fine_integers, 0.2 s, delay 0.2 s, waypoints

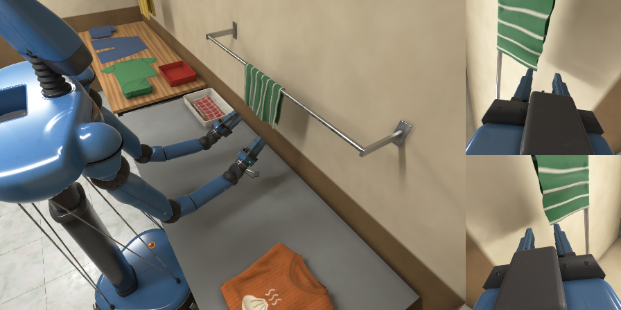R 708 -118 304, 81 13 58, -57 -9 82, 42. L 712 107 305, 80 -13 58, 57 -10 -81, 42. Base. Camera 132 -875 1133, 35 62 -70, 87 -50 -1
70786,-11810,30447,6980,8168,15757,4169,71151,10668,30476,-6984,8135,-15961,4204,0,0,0

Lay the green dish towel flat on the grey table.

70960,-11929,31218,6468,7560,15982,4169,71305,10543,31217,-6393,7528,-16225,4204,2,-28,0
